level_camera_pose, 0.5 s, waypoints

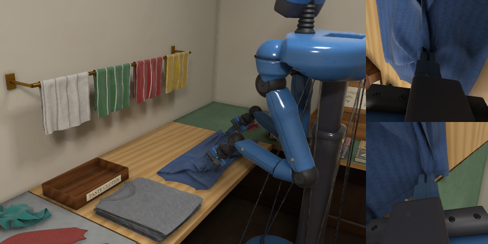R 289 745 1946, -60 71 37, -60 -71 38, 3. L 119 735 1451, -54 77 34, 64 64 -41, 2. Base. Camera 769, 1 33 94, 100 -2 0
R572686736440571537440429538003 L530684613446577534564564459002 B500500500

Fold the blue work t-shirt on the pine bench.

R572686736441571538440430538014 L530684613446577534565564458014
